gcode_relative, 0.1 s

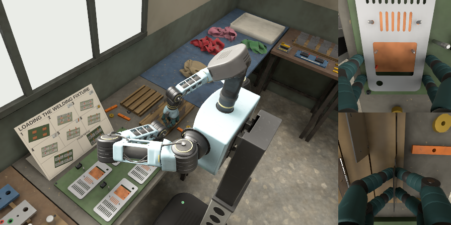R 361 -161 40, 0 0 -100, -100 0 0, 0, tips 19 -5 130, 19 6 130, -19 6 130, -19 -5 131. L 298 64 8, 0 1 -100, 100 0 0, 94, tips 19 55 132, 19 -56 132, -19 -56 132, -19 55 132. Base. Camera -126 741 1139, 35 -62 -70, -81 -57 10

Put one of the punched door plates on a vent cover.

T1 G91 G1 X0.9 Y1.2 Z12.8 A2.7 B2.7 C-2.7 S0.0
T2 G91 G1 X0.3 Y-0.2 Z13.0 A0.0 B0.0 C0.0 S90.6
